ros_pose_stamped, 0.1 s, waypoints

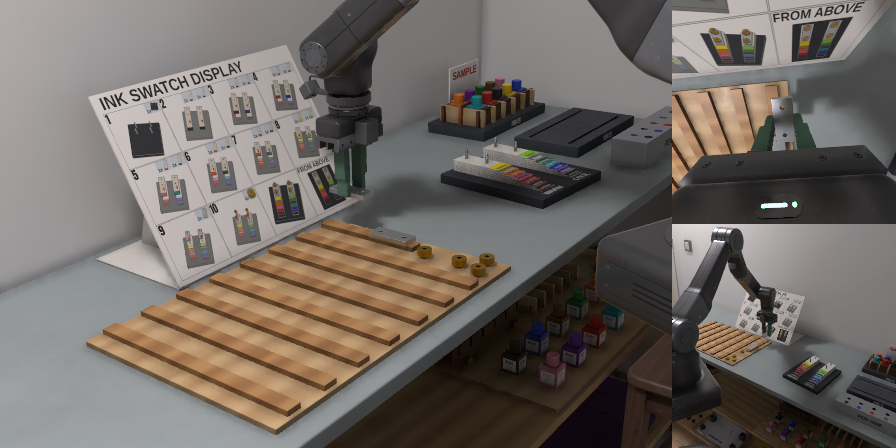R 578 255 79, 0 1 -100, 37 -93 -1, 27. Base. Camera -627 911 566, 82 -43 -37, -48 -88 -4
pose: {position: {x: 0.5781, y: 0.2550, z: 0.0790}, orientation: {x: -0.982, y: -0.189, z: -0.001, w: 0.003}}
gripper: {position: 0.0268}
base: {forward: 0.0000, left: 0.0000, turn_left: 0.000}

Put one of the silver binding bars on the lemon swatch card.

pose: {position: {x: 0.6025, y: 0.1703, z: 0.0927}, orientation: {x: -0.982, y: -0.189, z: 0.002, w: -0.001}}
gripper: {position: 0.0000}
base: {forward: 0.0005, left: -0.0007, turn_left: 0.000}
